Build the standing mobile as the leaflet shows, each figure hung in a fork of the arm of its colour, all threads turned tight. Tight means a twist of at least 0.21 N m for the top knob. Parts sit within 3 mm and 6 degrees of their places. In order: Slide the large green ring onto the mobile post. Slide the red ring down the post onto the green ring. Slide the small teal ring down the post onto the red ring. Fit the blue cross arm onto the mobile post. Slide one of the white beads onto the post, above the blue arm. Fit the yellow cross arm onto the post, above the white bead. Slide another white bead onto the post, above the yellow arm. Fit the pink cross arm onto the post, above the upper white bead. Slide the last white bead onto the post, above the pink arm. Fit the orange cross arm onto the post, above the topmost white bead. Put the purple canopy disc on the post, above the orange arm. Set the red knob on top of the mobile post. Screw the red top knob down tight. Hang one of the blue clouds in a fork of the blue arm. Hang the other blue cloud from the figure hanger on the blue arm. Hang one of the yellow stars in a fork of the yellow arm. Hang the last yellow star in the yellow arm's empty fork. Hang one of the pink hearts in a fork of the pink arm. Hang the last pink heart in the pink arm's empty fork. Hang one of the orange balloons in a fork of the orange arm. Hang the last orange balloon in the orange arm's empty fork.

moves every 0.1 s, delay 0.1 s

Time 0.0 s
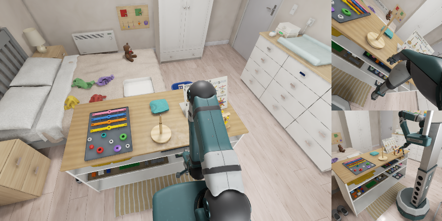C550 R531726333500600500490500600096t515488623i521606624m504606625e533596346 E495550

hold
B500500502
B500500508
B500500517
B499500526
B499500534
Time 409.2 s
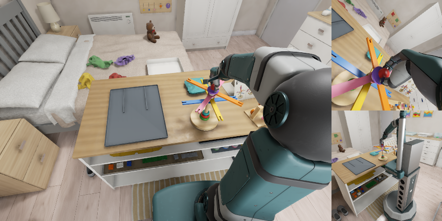C550 R560622387514599508500492600023t511527624i522566625m504565625e543535275 E494550

R503505500503516512500
R503505499503516512500t509527491
R503505499503516513500
R503505499503516513500
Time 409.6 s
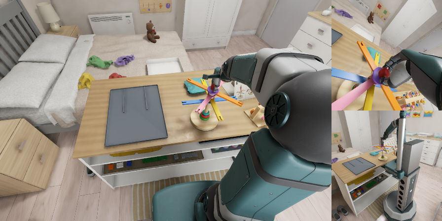C550 R560622387498599510523490597023t512527624i522566626m504564625e544535275 E495550

R503505499503515513500t510527491i498480493
R503505499503515513500
R503505499503515513500
R503505499503515513500
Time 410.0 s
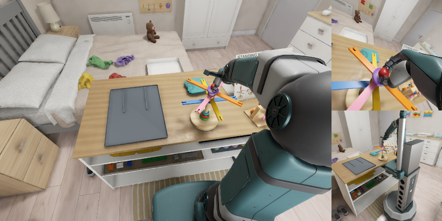C550 R560622387484597516544492589023t513527624i522566626m504564625e543535274 E495550

R502505499503515513500
R502505499502514512500
R502505499502511510500
R501506499501508507500
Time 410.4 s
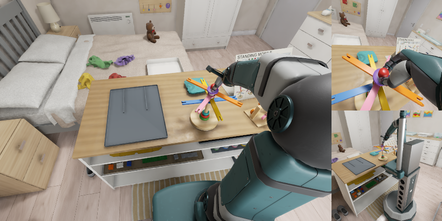C550 R561622387473593524561497579023t514526624i521566626m505563624e543535273 E494550

R500505499500505504500t509529490m500494499
hold
hold
R499503500499500500500
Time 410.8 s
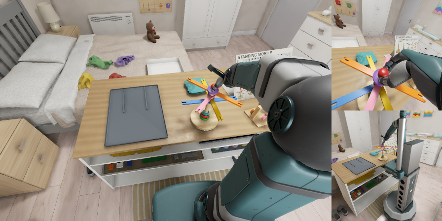C550 R561622387470592527565499576023t515526624i521565625m505563624e543535272 E495550

R499502500498499500500
R499500500498498499500
R499499500498498499500t507523493i499485495m500496499
Rt502508499i500495499m500499500
